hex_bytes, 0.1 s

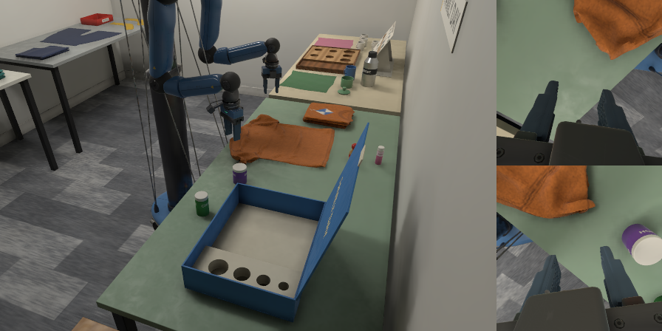R -69 731 1338, 1 100 0, 59 0 -81, 49. L 110 732 1804, 0 100 -1, -99 0 -14, 49. Base. Camera 881, 0 55 83, 100 1 0

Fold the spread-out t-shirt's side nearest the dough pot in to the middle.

80E80A82C8007FF8CB7AE7F07FC8327D68418457BB800800800
